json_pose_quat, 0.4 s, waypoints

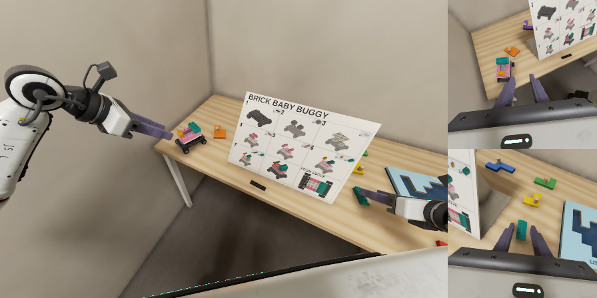R 292 -553 56, 63 -19 -75, -29 -96 0, 44. L 528 118 225, 37 -53 -77, -82 -57 0, 39. Base. Head -9 48. Camera 147 -12 539, 66 -11 -74, -16 -99 0
{"right": {"position": [0.292, -0.553, 0.056], "rotation": [0.050, 0.927, -0.136, 0.347], "gripper": 0.044}, "left": {"position": [0.528, 0.118, 0.225], "rotation": [0.158, 0.833, -0.435, 0.304], "gripper": 0.039}, "base": [0.000, 0.000, 0.000], "head": [-0.159, 0.839]}

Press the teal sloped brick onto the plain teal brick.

{"right": {"position": [0.305, -0.558, 0.020], "rotation": [0.055, 0.926, -0.139, 0.347]}, "left": {"position": [0.528, 0.117, 0.224]}}
